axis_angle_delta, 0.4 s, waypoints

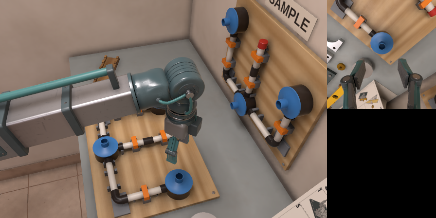R 692 -47 1062, 0 0 -100, 70 72 0, 60. Base. Camera 525 -455 1662, 20 66 -72, 96 -28 1

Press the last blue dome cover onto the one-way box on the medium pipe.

done
